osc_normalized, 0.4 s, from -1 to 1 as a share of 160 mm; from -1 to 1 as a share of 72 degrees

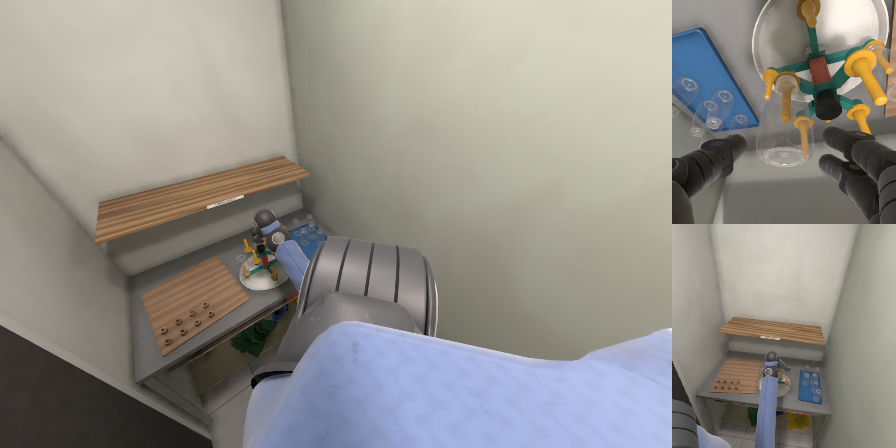R 556 -809 1051, 31 -51 -80, 86 51 1, 74, tips 0 -49 177, 15 47 178, -15 47 178. Base. Head -77 38. Camera 73 -92 1759, 18 -77 -62, -97 -23 0

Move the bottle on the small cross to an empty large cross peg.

[0.003, -0.013, 0.019, 0.021, 0.013, 0.007, 0.03, 0.000, 0.000, 0.000, 0.000, 0.000, 0.000, 0.000, 0.000, 0.000, 0.000, 0.000, 0.000, 0.000, 0.000]
